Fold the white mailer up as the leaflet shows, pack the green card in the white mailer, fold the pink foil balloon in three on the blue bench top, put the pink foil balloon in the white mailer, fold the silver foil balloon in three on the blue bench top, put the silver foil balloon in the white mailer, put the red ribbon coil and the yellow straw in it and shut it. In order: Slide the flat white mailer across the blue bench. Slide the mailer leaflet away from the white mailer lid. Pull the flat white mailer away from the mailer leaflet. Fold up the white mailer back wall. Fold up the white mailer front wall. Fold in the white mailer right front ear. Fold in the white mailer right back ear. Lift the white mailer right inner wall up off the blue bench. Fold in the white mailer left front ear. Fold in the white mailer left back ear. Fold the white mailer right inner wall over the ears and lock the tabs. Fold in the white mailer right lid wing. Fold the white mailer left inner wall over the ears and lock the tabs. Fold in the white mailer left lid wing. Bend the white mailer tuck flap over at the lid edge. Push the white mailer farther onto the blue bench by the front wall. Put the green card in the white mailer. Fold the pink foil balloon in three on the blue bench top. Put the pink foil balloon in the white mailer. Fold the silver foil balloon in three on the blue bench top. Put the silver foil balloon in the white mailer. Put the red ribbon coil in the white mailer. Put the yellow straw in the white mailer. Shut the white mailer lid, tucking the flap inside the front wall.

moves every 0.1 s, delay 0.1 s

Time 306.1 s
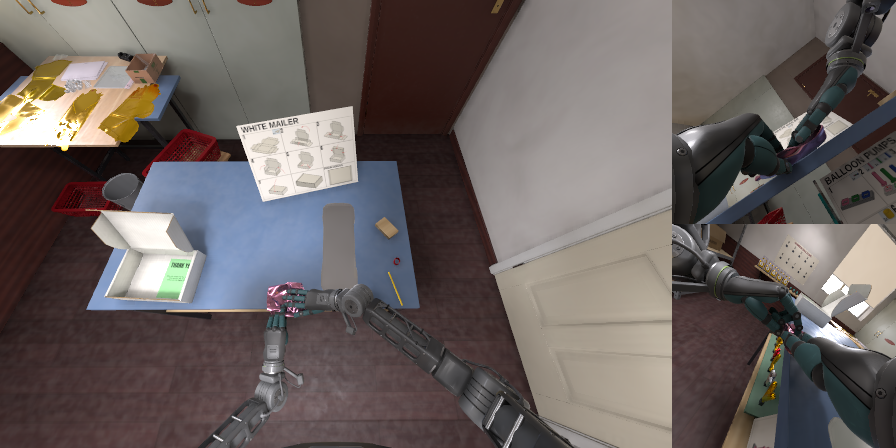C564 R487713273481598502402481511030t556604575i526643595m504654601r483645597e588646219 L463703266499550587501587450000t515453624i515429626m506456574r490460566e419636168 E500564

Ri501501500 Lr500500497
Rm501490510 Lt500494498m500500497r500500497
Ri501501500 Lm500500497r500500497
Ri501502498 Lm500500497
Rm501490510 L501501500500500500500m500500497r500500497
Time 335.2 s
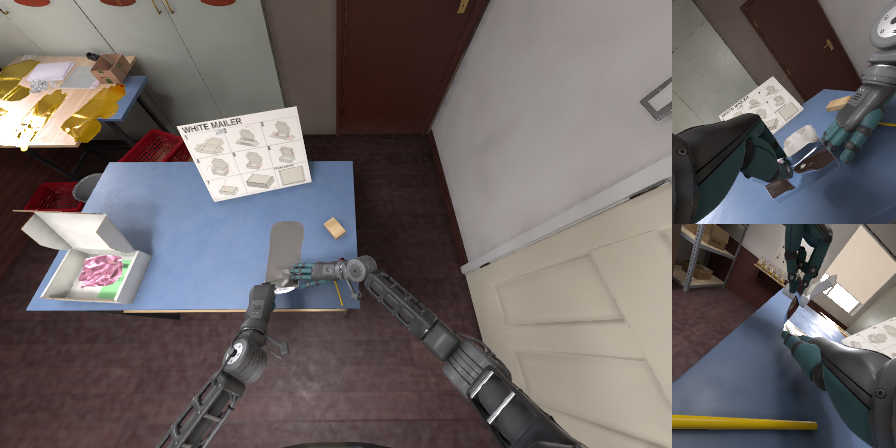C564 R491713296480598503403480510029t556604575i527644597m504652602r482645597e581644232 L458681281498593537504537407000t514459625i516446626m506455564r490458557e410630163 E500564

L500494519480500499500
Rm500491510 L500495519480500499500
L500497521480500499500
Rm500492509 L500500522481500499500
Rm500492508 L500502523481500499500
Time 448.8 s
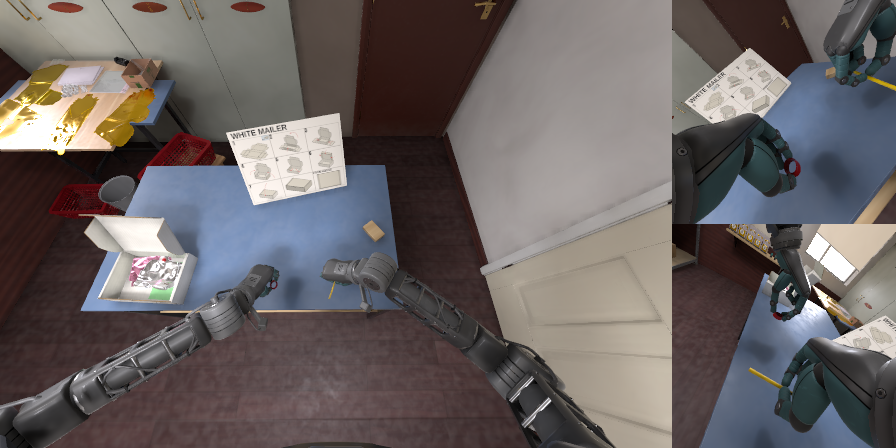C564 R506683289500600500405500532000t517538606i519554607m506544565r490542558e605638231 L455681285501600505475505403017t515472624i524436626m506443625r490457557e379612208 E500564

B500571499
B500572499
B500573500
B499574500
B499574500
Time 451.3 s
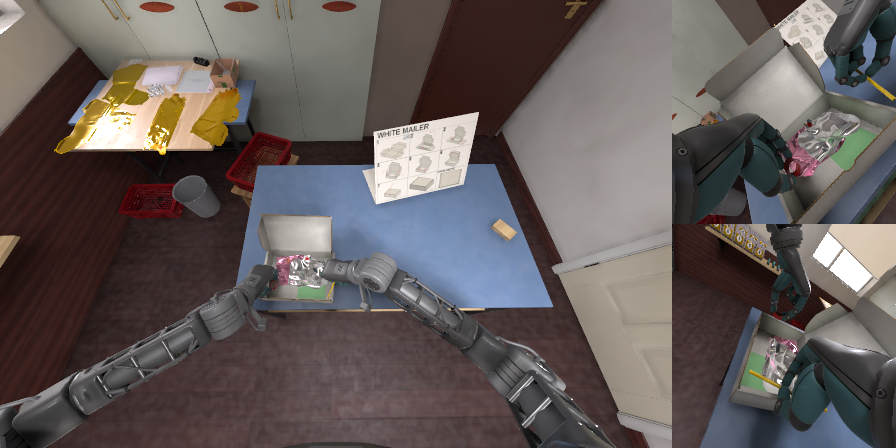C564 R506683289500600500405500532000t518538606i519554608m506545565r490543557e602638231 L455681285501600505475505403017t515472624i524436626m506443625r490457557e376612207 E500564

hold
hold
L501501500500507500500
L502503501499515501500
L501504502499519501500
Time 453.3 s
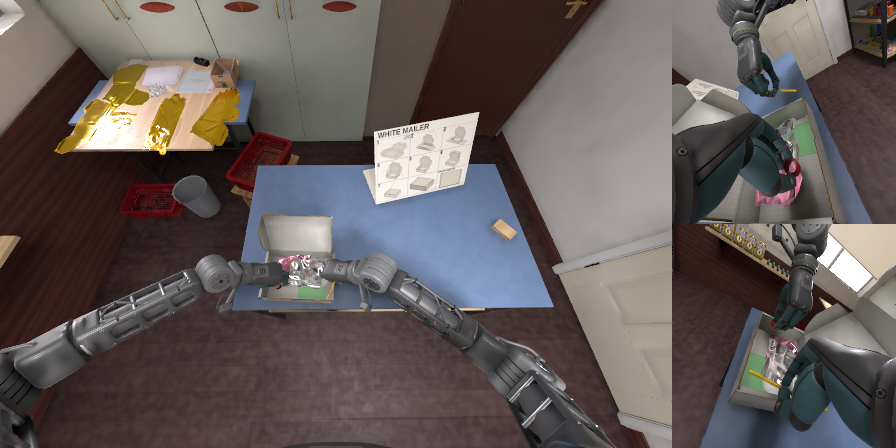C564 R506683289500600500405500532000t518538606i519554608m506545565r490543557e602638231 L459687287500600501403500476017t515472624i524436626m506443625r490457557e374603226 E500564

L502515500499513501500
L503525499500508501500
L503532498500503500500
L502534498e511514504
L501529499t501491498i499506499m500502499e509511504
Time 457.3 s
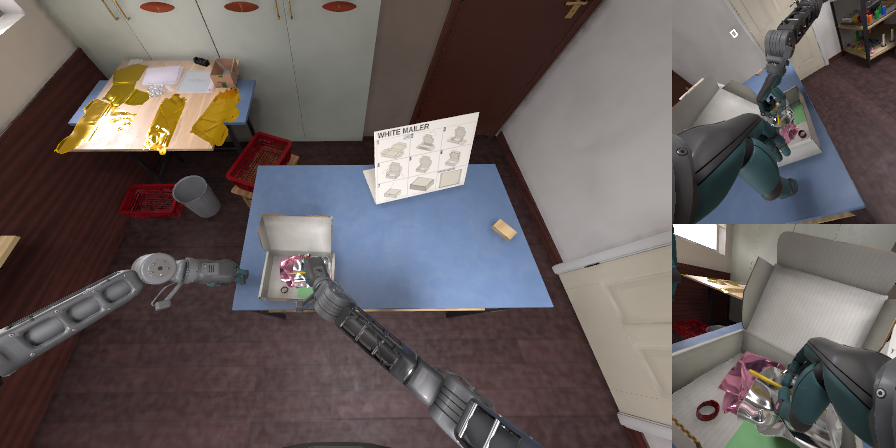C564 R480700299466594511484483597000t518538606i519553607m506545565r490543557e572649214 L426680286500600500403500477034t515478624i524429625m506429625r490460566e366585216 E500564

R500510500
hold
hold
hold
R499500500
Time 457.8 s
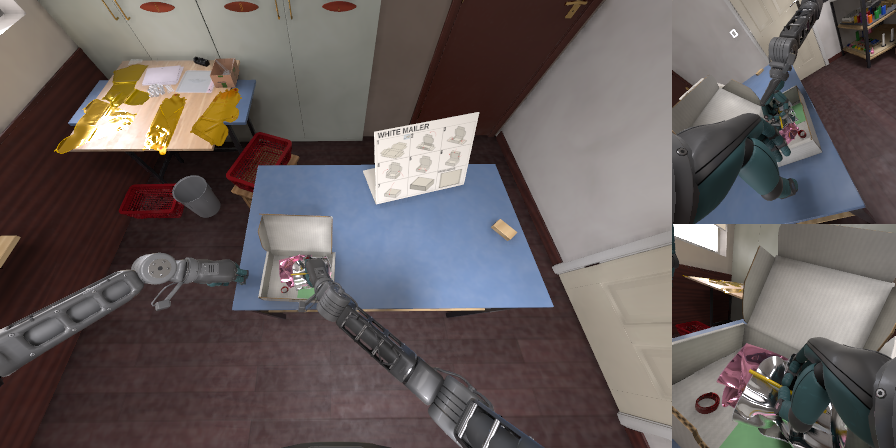C564 R480704299466593511483482597000t518538606i519553607m506545565r490543557e571649214 L426680286500600500403500477034t515478624i524429625m506429625r490460566e366585216 E500564

hold
hold
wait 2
R498500500
R495501501
R493501501
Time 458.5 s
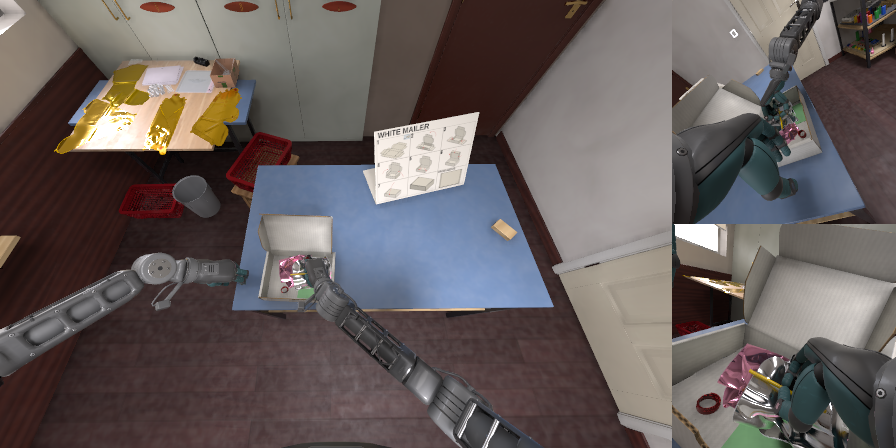C564 R480704299466593511483482597000t518538606i519553607m506545565r490543557e571649214 L426680286500600500403500477034t515478624i524429625m506429625r490460566e366585216 E500564

R493501500t500503499i500497499
Rt500501499i500500499m500500502r500499502
Rt499496501i499507500m500499505r500498506
Rt500492502i499511501m500499508r500498508
Rt500491502i499510501
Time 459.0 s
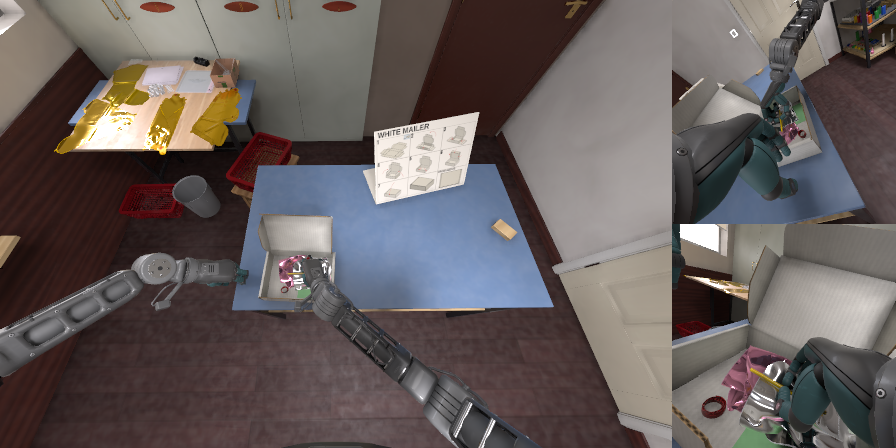C564 R477704300466593511483482597000t518536606i519557607m507544568r490541561e569649215 L426680286500600500403500477034t515478624i524429625m506429625r490460566e366585216 E500564

Rm500500505r500500504
Rt500498499r500500502
hold
hold
hold
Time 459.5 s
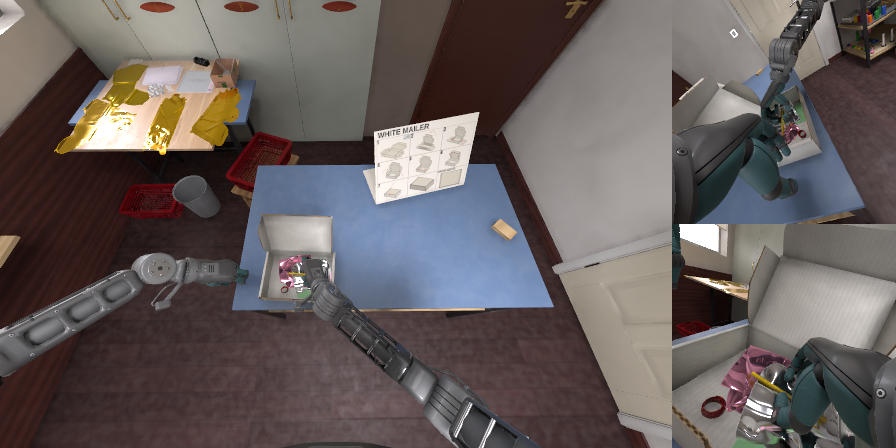C564 R477704300466593511483482597010t518529607i518565608m507543574r490540566e569649215 L426680286500600500403500477034t515478624i524429625m506429625r490460566e366585216 E500564

hold
hold
hold
hold
R500498500
R501491500e504499502
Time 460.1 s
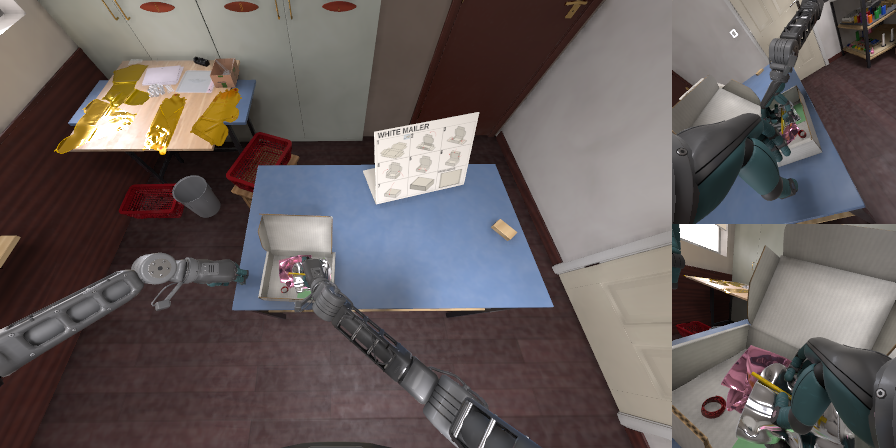C564 R477704300466593511483482597010t518529606i518565608m507543574r490540566e569649215 L426680286500600500403500477034t515478624i524429625m506429625r490460566e366585216 E500564

R502482499e507499501
R504476497e509500499
R506473493e511501496
R511468488e515500493
R516465484499500498500e519499491
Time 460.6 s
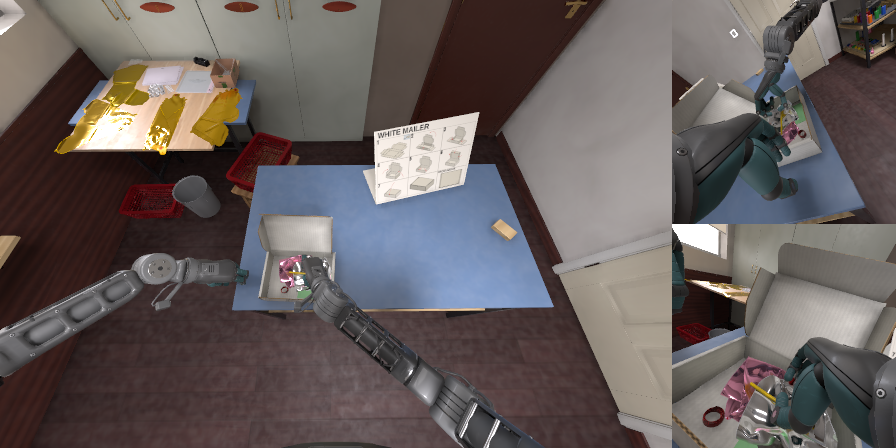C564 R479695298466593511483482597010t518529606i518565608m507543574r490540566e573649214 L426680286500600500403500477034t515478624i524429625m506429625r490460566e366585216 E500564

R525471484498500495500
R532479487498499492500
R539484490497499490500
R542488491496499488500
R543490491496499488500e528493502
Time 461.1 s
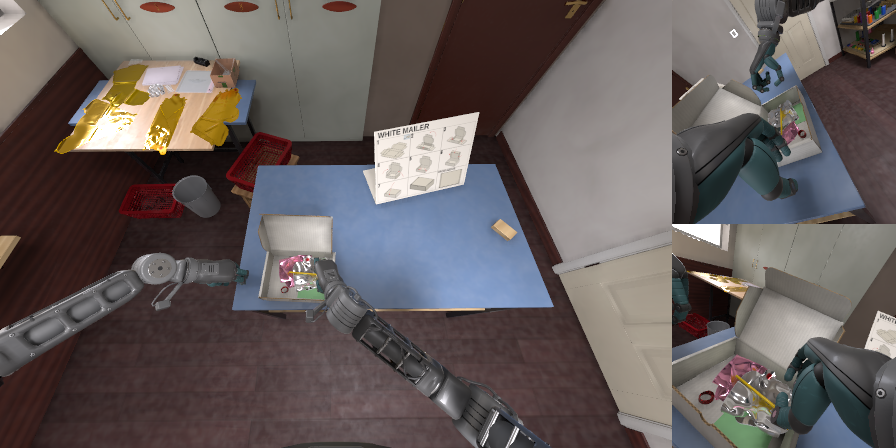C564 R494681291476597508481487597010t518529606i518565608m507543574r490540566e585648211 L426680286500600500403500477034t515478624i524429625m506429625r490460566e366585216 E500564

R543490491496499488500
R544489491496499487500
R540490491496499488500
R525494494497499493500
hold
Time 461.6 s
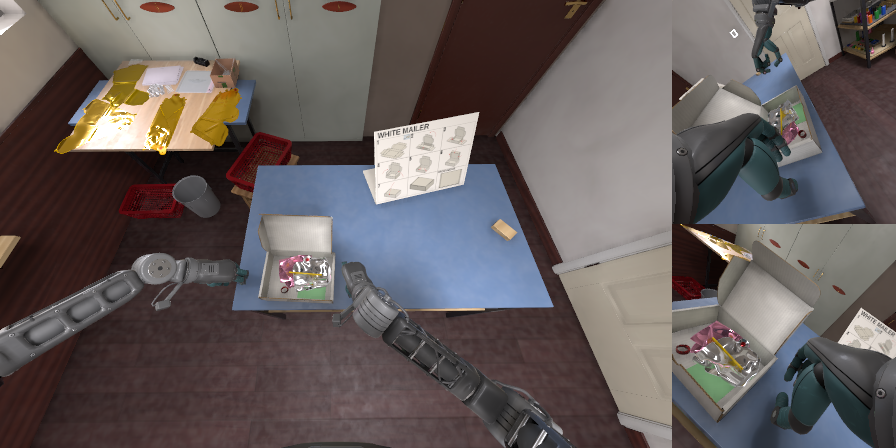C564 R518675286497600501478498597010t518529606i518565608m507543574r490540566e599644211 L426680286500600500403500477034t515478624i524429625m506429625r490460566e366585216 E500564

hold
R499500500500500499500
R500500500
hold
hold
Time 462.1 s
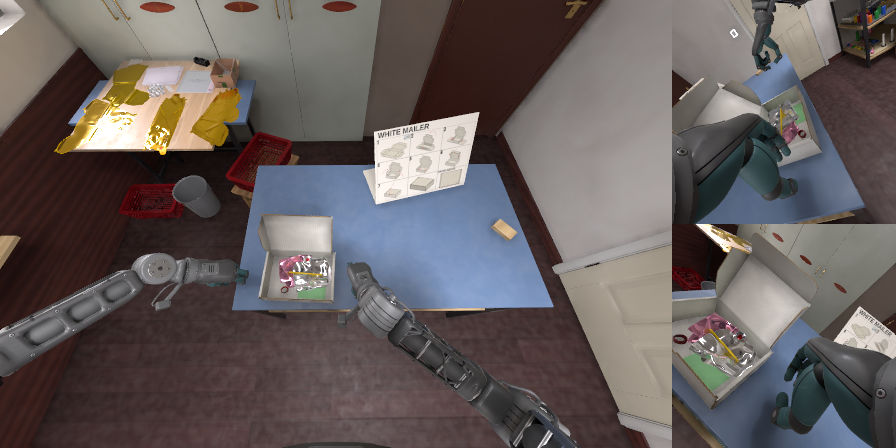C564 R520674285500600500477500597010t518529606i518565608m507543574r490540566e600643211 L426680286500600500403500477034t515478624i524429625m506429625r490460566e366585216 E500564

Rt500497504i499504506m499500504r500500501
Rt500487513i499517515m499503520r500498513
Rt501475518i501531517m498523542r499507537
Rt501466513i503535509m498555545r497544553
Rt500471504i504523501m499553530r498561542
Rt497483498m500537509r499553519
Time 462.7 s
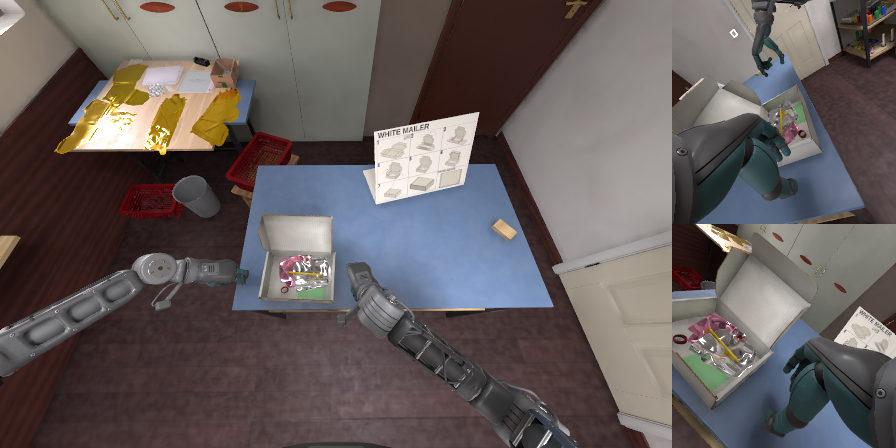C564 R520675285500600500477500597059t519505624i518596626m504564616r489547604e600643211 L426680286500600500403500477034t515478624i524429625m506429625r490460566e366585216 E500564

Rt496493498i502503499m500518500r500525502
Ri501501500r500514498
hold
Rm500502500
hold
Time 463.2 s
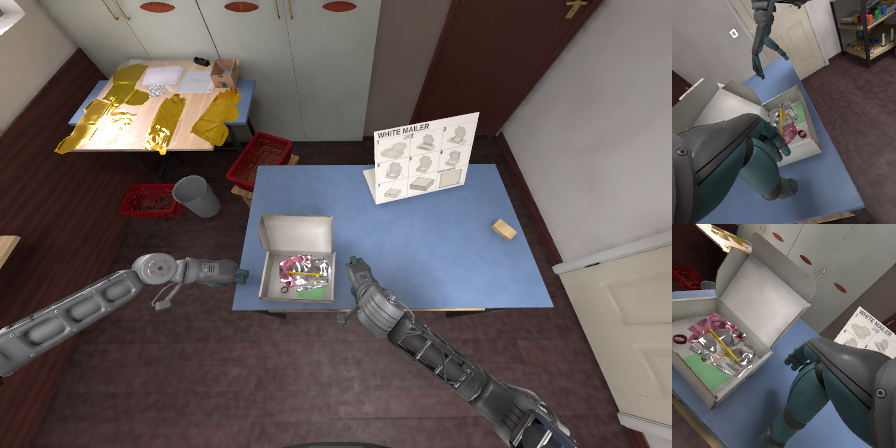C564 R520675285500600500477500597096t515488623i521606624m504606625r488605622e600643211 L426680286500600500403500477034t515478624i524429625m506429625r490460566e366585216 E500564

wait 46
B500502500
B500513500
B500529500
B499543500
B499549500
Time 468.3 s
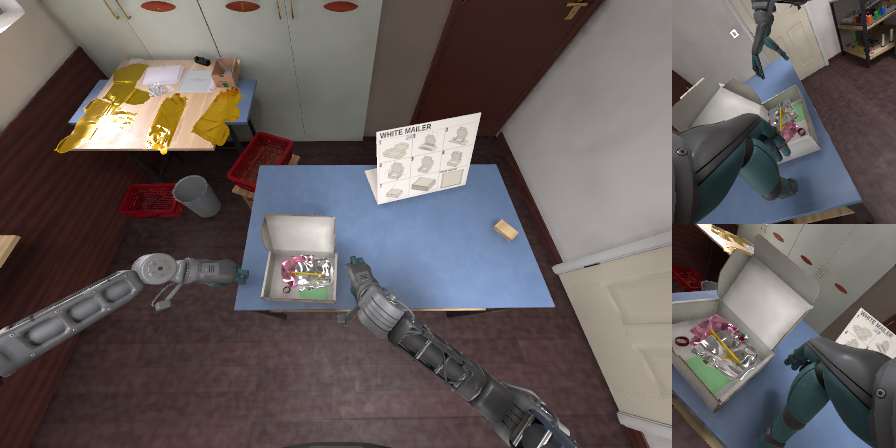C564 R521674285501600500477500597096t515488623i521606624m504606625r488607622e599643211 L427680286500600500403500477034t515478624i524429625m506429625r490460566e365585216 E500564

B500547500
B500537500
R502500501 B500522500
hold
hold
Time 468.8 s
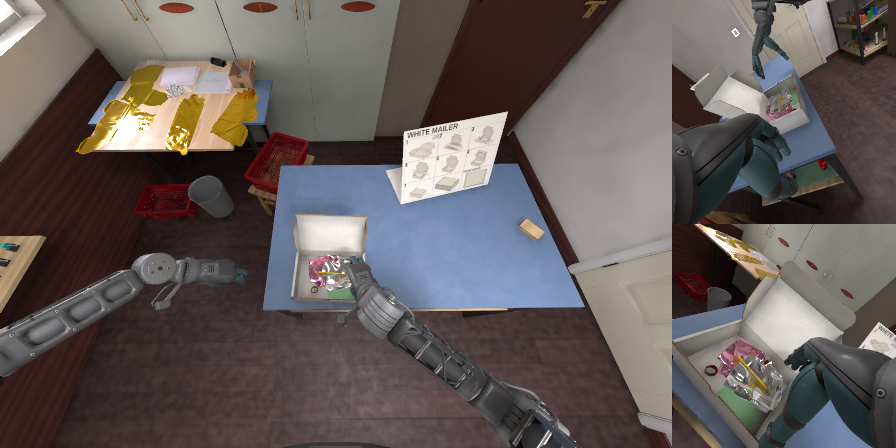C564 R519675285500600500477500597096t515488623i521606624m504606625r488607622e600643211 L426679286500600500403500477034t515478624i524429625m506429625r490460566e366585216 E500564

hold
hold
hold
hold
hold
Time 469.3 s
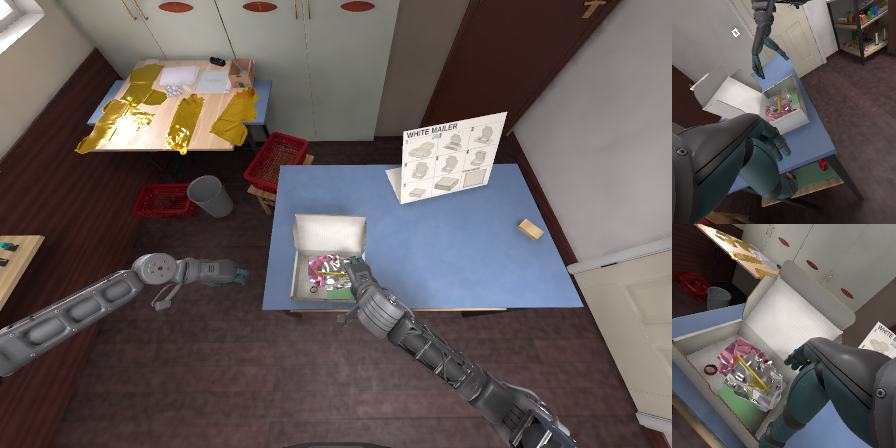C564 R520675285500600500477500597096t515488623i521606624m504606625r488607622e600643211 L426680286500600500403500477034t515478624i524429625m506429625r490460566e366585216 E500564

hold
hold
hold
hold
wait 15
R495480505t500506501i500497501m500496500r500496500 L512502518500502500500t500496500i500503500m500503500
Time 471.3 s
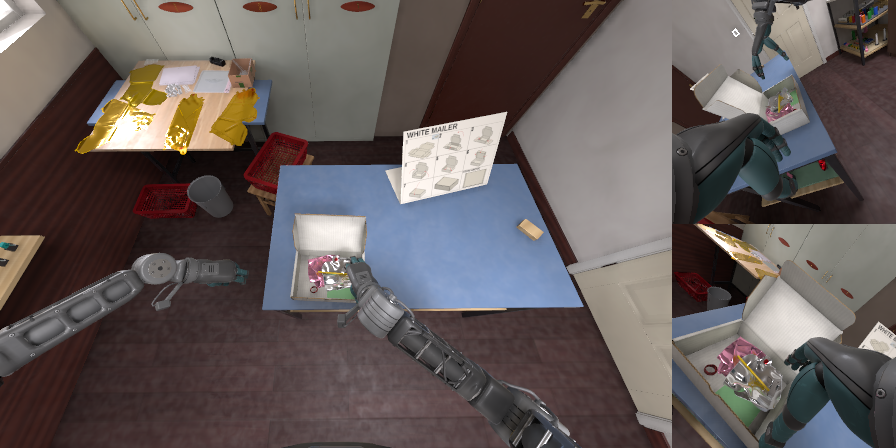C564 R520675285500600500477500597096t515488623i521606624m504606625r488607622e600643211 L426680286500600500403500477034t515478624i524429625m506429625r490460566e366585216 E500564

R489460510t500517501i500488501m500488500r500488500 L523505537500503500500t500495500i500504500m500505500
R487451516t500517501m500488500 L529505548500504500500t500495500i500504500
R486453516t500514501i500488500m500488500r500489500 L528506546500504500500t500495500i500504500m500505500
R485455517t500513500i500490500m500488500r500489500 L528508543500504499500t500496500i500504500m500505500
R484457521t500512500i500488500m500488500r500489500 L528510542499505499500t500496500i500504500m500505500
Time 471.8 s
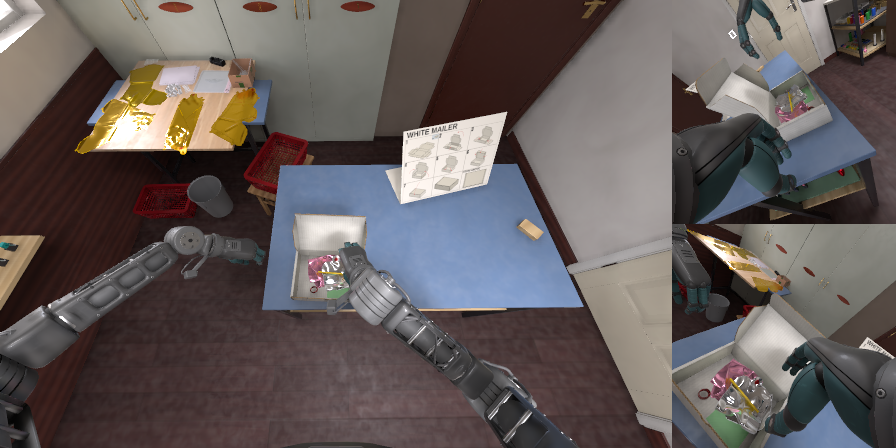C564 R514654291500600500477500597070t515506624i521591625m504592625r488593622e590645222 L438683305500600499401500484022t515471624i524434625m506435625r490460566e374600230 E500564

R482461526t500507500i500489500m500488500r500489500e476489547 L530515540497508498500t500496500i500504500m500505500e538524543
R481465529t500504500i500491500m500495500r500490500e488479557 L532521536496510497500t500496500i500504500m500505500
R483474533m500495500r500495500e498472556 L532524532495510496500t500496500i500504500m500505500
R483483535t500501500i500499500m500499500r500496500e502469550 L530524529494510496500t500496500i500505500m500505500
R482492539i500499500m500498500e500470542 L520516518496507497500t500495500i500505500m500505500
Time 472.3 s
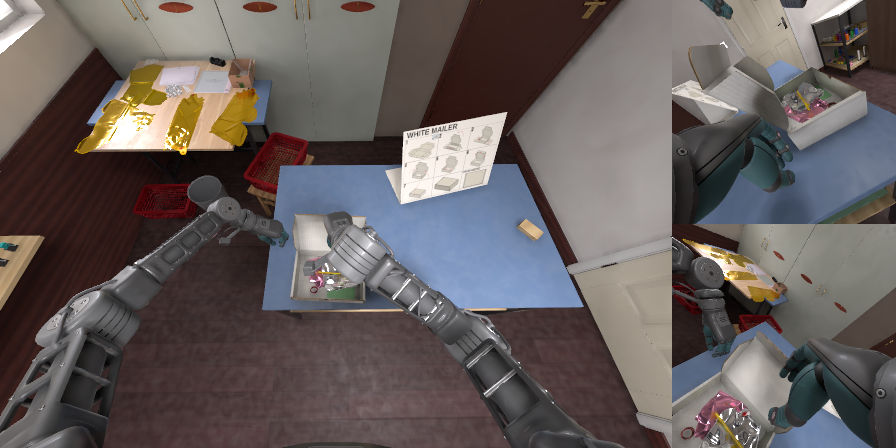C564 R504636307501600500477500597047t515516624i521577626m504579625r488579622e580637248 L455693325506599492400505499009t515466624i524440625m506443625r490460566e396613252 E500564

R481497545t500502500i500497500e498469538 L508506507t500495500i500505500m500505500
R479500546500499501500t500501500i500499500m500498500e497466536 Lt500495500i500505500m500505500
R480501547e491470529 Lt500495500i500505500m500503500
R483502547e482479520 Lt500498499i500502499
R483504543e478485514 Lt500493498i499504499m500504499r500499498
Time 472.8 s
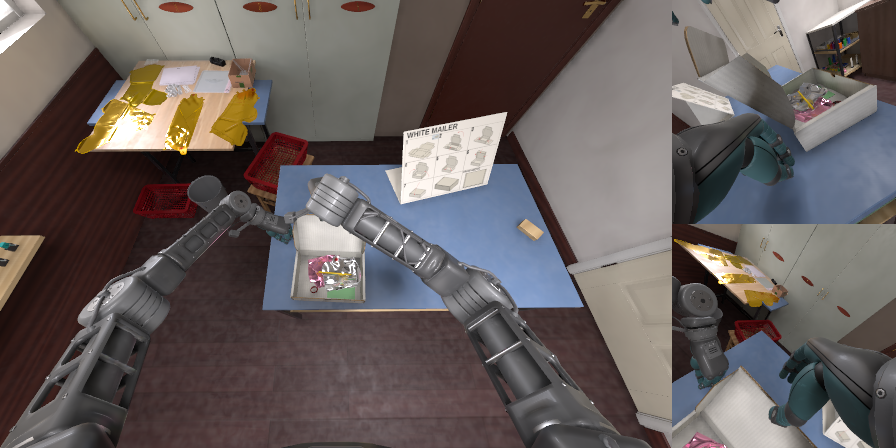C564 R494635331501600500477501597044t515518624i521576626m504577625r488577622e577620268 L458695328507599489400507504000t515459625i524447626m506449626r490460566e407615259 E500564

R487512530 Lt500492497i499503499m500504498r500500497
R493519517 Lt500494498m500503498r500500497
R498517506 Lt500496499i500501500m499502499r500500497
R499508501 Li500501499
Lr500499498
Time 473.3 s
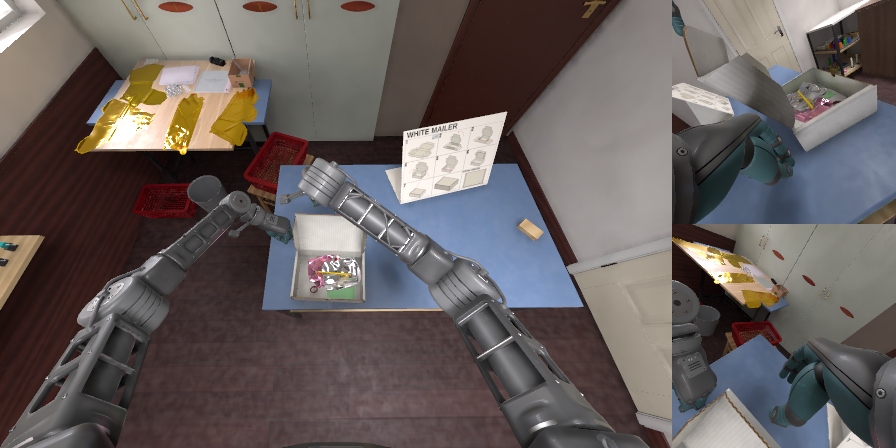C564 R490641342500600500477500597044t515518624i521576626m504577625r488577622e570616272 L458695328507599489400507504000t515458624i524448626m506450625r490460562e407615259 E500564

hold
R500501499 Lr500499499
R500506497
R500513493
R500511486
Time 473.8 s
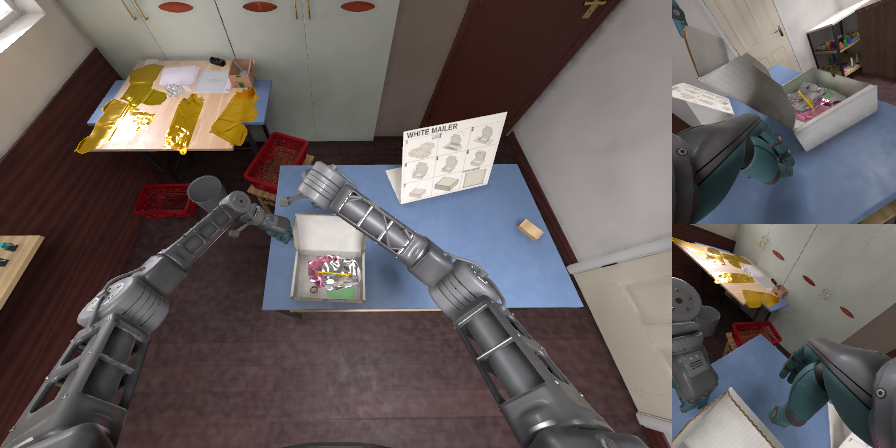C564 R490642341500600500477500597044t515518624i521576626m504577625r488577622e570617271 L458695328507599489400507504000t515458624i524448625m506450626r490459561e407615259 E500564

R500503478
R499498474501500500500
R499497473
R499499473501500501500
R499500474t501499500
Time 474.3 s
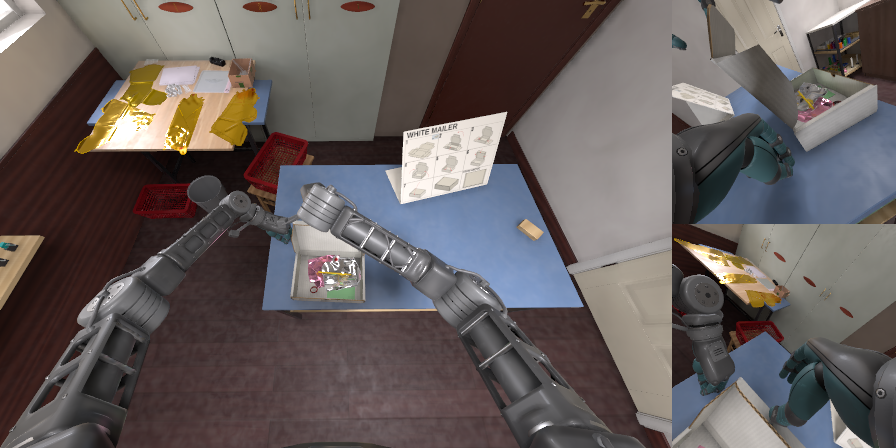C564 R489643329500600502477498597043t515518624i521576626m504577625r488577622e573622267 L458695328507599489400507504000t515458624i524448625m506450626r490459560e407615259 E500564

R499503474501500500500e507507493
R499504474502500500500t500498500e507506493
R500505473
R499505474501500500500
R499503482t500498500
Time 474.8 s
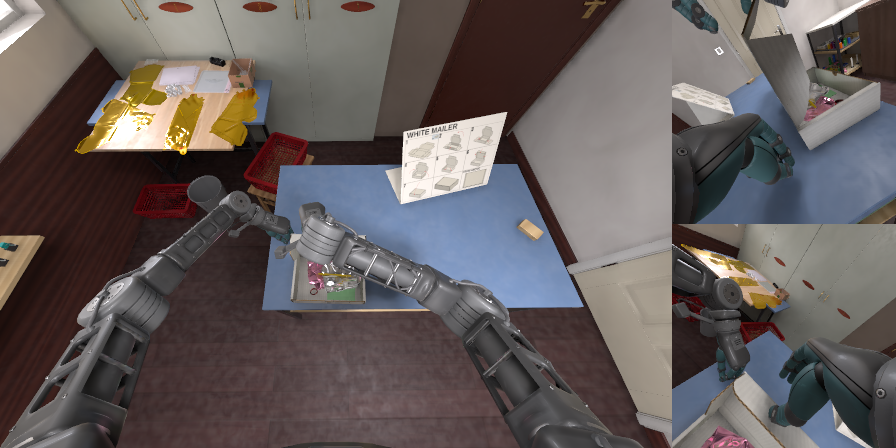C564 R489645315499600504477495597043t515518624i521576626m504577625r488577622e577627262 L458695328507599489400507503000t515458624i524448625m506450626r490459560e407615259 E500564

R500501493t500498500
hold
hold
hold
hold
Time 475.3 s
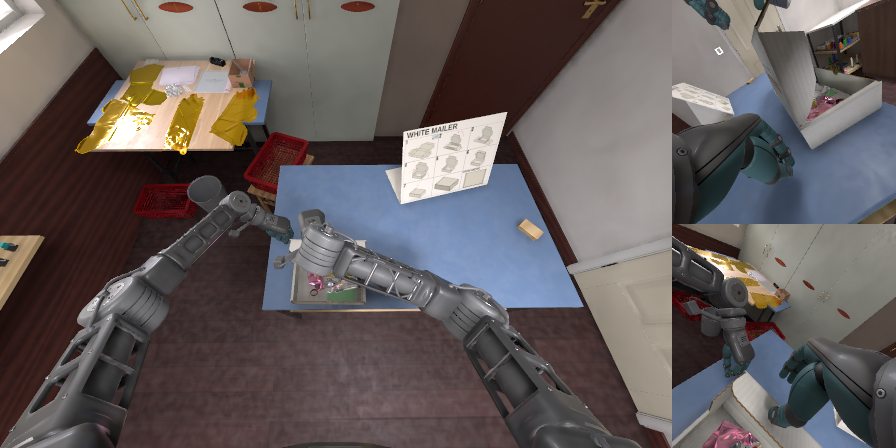C564 R489646312499600505477495597044t515517624i521576626m504577625r488577622e578628260 L458695328507599489400507504000t515458624i524448625m506450626r490459560e407615259 E500564

hold
hold
R501501500
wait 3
Rt499500501 L511504497
R500500500 L523508494500499500500
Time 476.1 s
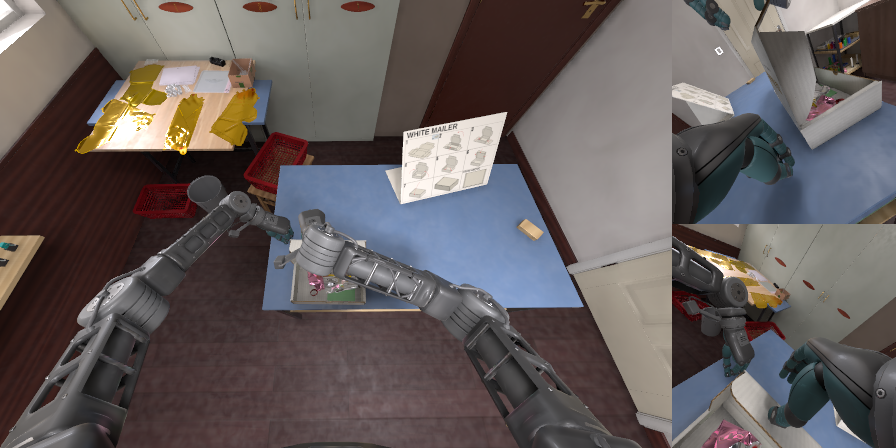C564 R489646312499600505477495597045t515517624i521576626m504577625r488577622e578628260 L458695328507599489400507503000t515458624i524448625m506450626r490459560e407615259 E500564

L529511492
R500501499t499500500 L528510492500499500500
R499505491502500501500 L528509493
R500509481504500501500 L527509492500499500500
R500512476504499501500t500499499 L526508492
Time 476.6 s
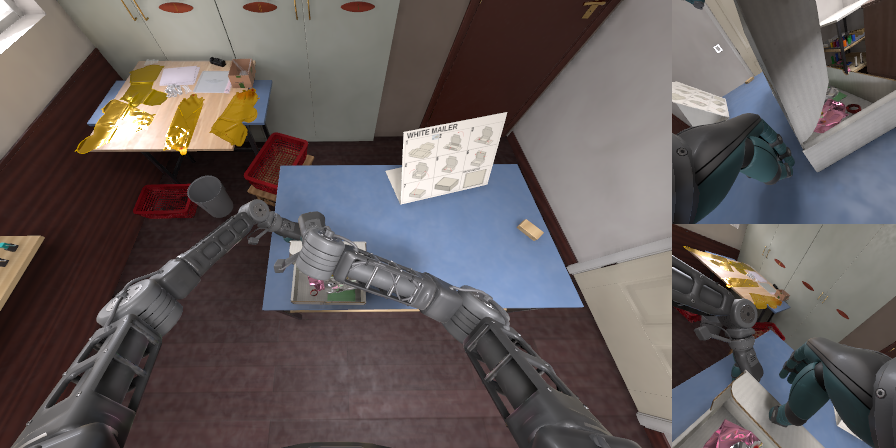C564 R489647310498600506477493597044t514517625i521576626m504577625r488577622e578629259 L473700324507599489400507502000t515458624i524448625m506450626r490459560e412619259 E500564

R499512476504499501500 L522506492
R499512477505499501500 L520503494
R500512477505499501500t501500500 L516502494
R500511479505499501500e510505490 L510501496
R500511482505500501500
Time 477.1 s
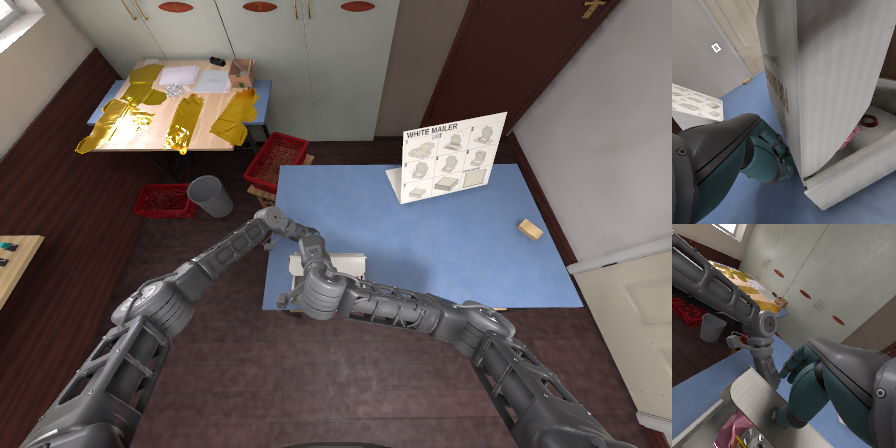C564 R489653298496599515475485596044t514517624i521576626m504577625r488577622e583634252 L484703321507599489400507501000t515458624i524448625m506450626r490459560e416621259 E500564

R499511485505500502500t501500500
R499511486504500502500
R500507491503500501500 L500500499
hold
Rt501500501
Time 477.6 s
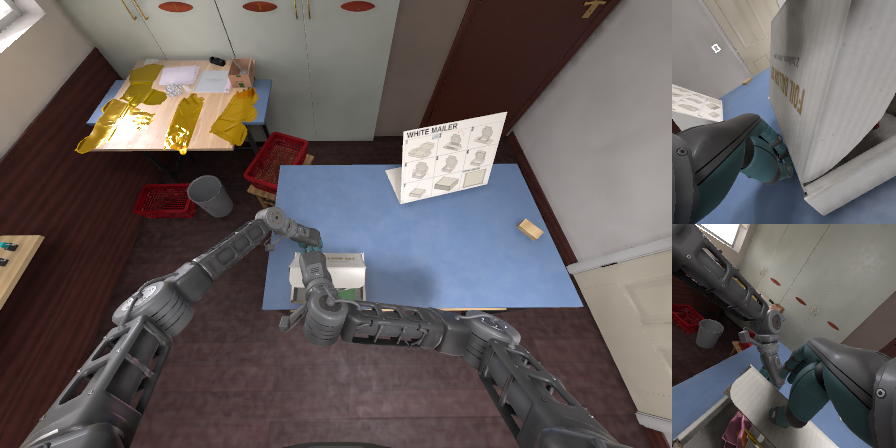C564 R489657291494597522476477594044t515517624i521576626m504577625r488577622e586636248 L484703320507599489400507501000t515458624i524448625m506450626r490459560e416622259 E500564

hold
R500502499
R500511492504500501500
R500521485509500502500
R501527483513500503500t501501500
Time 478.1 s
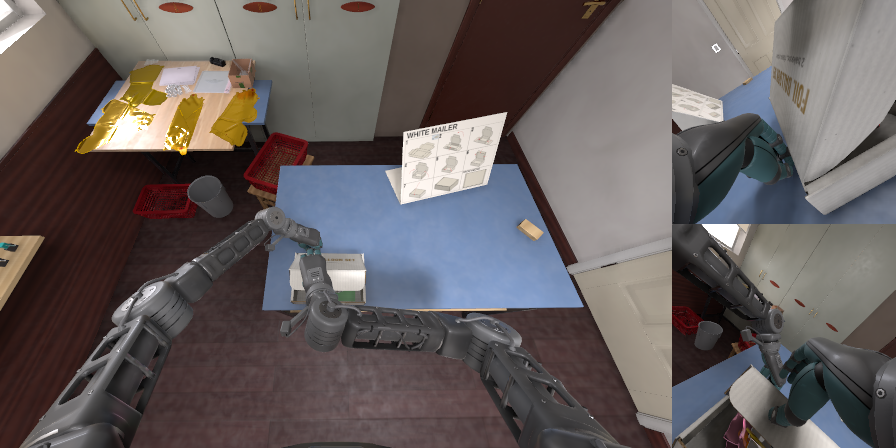C564 R489660289493596525476474593045t515517625i521576626m504577625r488577622e587636246 L484703321507599489400507501000t515458624i524448625m506450626r490459560e416622259 E500564

R501529486516501504500e511505483
R501531491518501504500e509504485
R502532494519500504500e506505486
R502533495518500504500t501503500e502506487
R501531496516500504500t500504499e498505490
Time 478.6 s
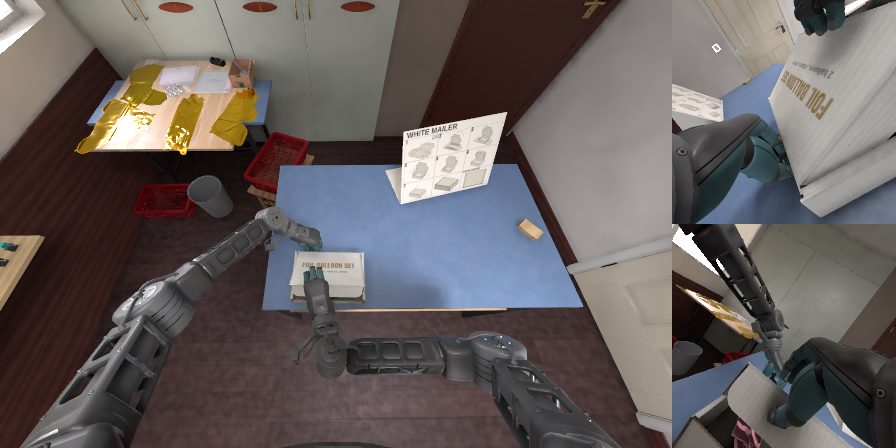C564 R489674284487584552479446582047t516515625i521576626m504577625r488577622e592639238 L484703321507599489400507501000t515458624i523448625m506450626r490459560e416622259 E500564

R500520499511500503500 L500500499500500500500
R501508502t499505499
R501502503t499506500
Rt499506500
hold
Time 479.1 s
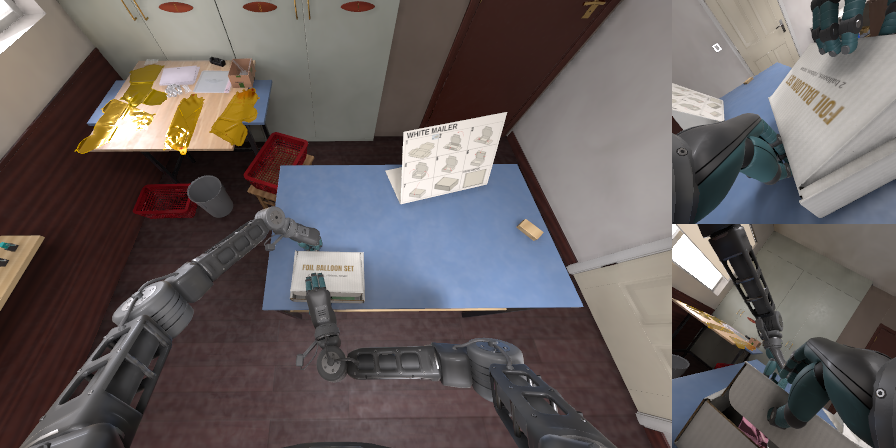C564 R489681283484577562481436575046t516516624i521576626m504577625r488577622e591641235 L484703321507599490400507501000t515458624i523449625m506450626r490459560e416622259 E500564

R501505503502500500500t498506500
R501508503503500501500
R501510502503500501500
R501510502503500500500
hold
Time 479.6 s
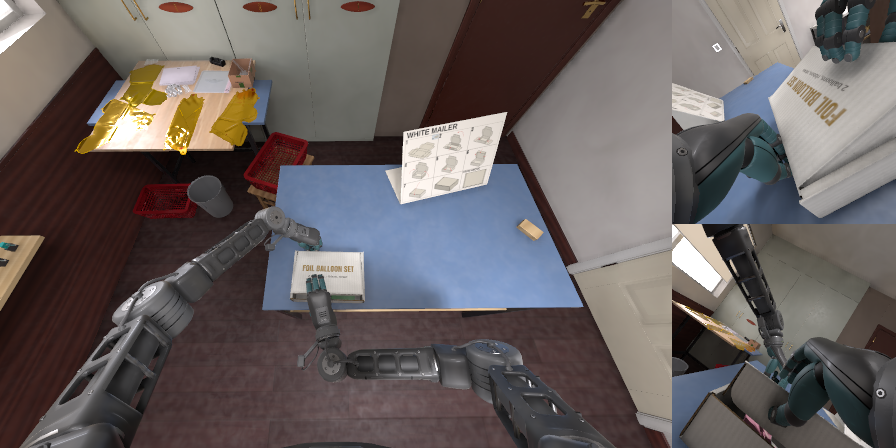C564 R489684282483575563481434573044t516517624i521576626m504577625r488577622e591641234 L484703321507599490400507501000t515458624i523449625m506450626r490459560e416622259 E500564

hold
R501501504
Rt498505499
R501502504500501500500
R500505504494501498500
R500508503487500496500
R500508503483500495500t498503500
